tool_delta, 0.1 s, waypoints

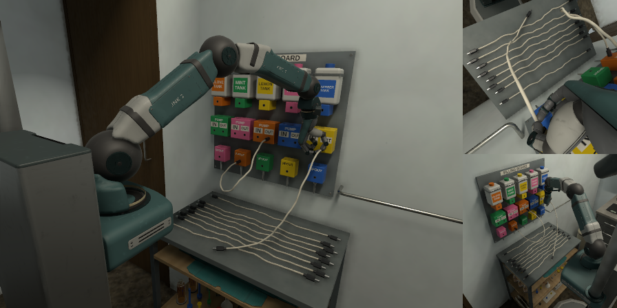R 333 241 879, 73 68 -9, -61 70 37, 0, tips 18 35 107, 20 51 108, 6 45 63. Base. Camera 591, 1 28 96, 100 -3 0

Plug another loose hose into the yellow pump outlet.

R494499504500500500500t501514492i503487491m500500500 B500500500
